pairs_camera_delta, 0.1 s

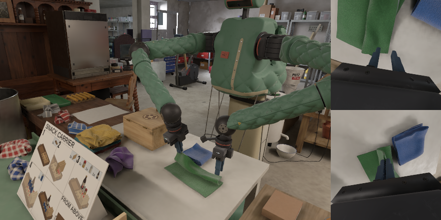R 67 186 1034, 21 83 51, 73 -48 48, 3. L 235 265 969, -7 96 28, 53 -20 82, 31. Camera 616, 2 -94 -35

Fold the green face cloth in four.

R: position x=+0 y=+0 z=+0 grip=+1 | L: position x=+1 y=+1 z=+0 rotation rx=-0.2 ry=-0.2 rz=+0.2
